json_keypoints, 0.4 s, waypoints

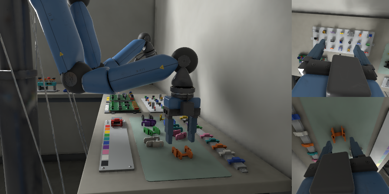R 497 -302 50, 0 0 -100, -98 -22 0, 59. L 492 391 182, 39 16 -91, 3 -99 -16, 94. Base. Camera 368 -916 278, 4 98 -17, 100 -4 2
{"right": {"points": [496.9, -302.2, 170.2, 535.2, -293.5, 50.2, 458.1, -310.8, 50.3]}, "left": {"points": [445.8, 371.0, 290.7, 494.0, 334.5, 172.4, 490.3, 446.9, 191.2]}, "base": [0.0, 0.0, 0.000]}

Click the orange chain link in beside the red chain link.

{"right": {"points": [501.0, -306.3, 137.5, 539.7, -298.0, 17.5, 462.6, -315.2, 17.4]}, "left": {"points": [445.4, 371.0, 290.8, 493.7, 334.5, 172.6, 489.9, 446.9, 191.3]}, "base": [0.1, 0.1, 0.000]}
